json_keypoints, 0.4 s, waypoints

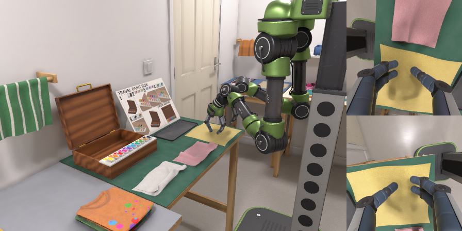R 382 -121 64, 0 0 -100, -100 6 0, 25, tips 0 -22 145, 12 21 146, -12 21 146. L 383 67 65, 0 0 -100, 99 10 0, 25, tips 0 22 146, 12 -21 147, -12 -21 146. Base. Camera -171 1306 640, 52 -78 -34, -84 -55 -2
{"right": {"points": [382.5, -120.1, 183.7, 405.0, -121.8, 63.6, 359.7, -119.3, 63.7], "thumb": [0.0, -21.9, 145.4], "index": [11.5, 20.5, 146.2], "middle": [-11.5, 20.6, 146.3]}, "left": {"points": [382.7, 66.9, 184.7, 405.3, 69.3, 64.7, 360.1, 64.6, 64.7], "thumb": [0.0, 21.8, 145.6], "index": [11.5, -20.9, 146.5], "middle": [-11.5, -20.6, 146.4]}, "base": [0.0, 0.0, 0.000]}

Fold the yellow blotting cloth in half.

{"right": {"points": [419.6, -119.7, 170.3, 442.3, -121.1, 50.3, 397.0, -118.9, 50.3], "thumb": [0.0, -21.6, 145.3], "index": [11.5, 20.8, 146.3], "middle": [-11.5, 20.7, 146.3]}, "left": {"points": [423.5, 68.7, 171.3, 446.2, 71.2, 51.3, 401.2, 66.2, 51.2], "thumb": [0.0, 21.7, 145.6], "index": [11.5, -21.9, 146.9], "middle": [-11.5, -21.2, 146.4]}}
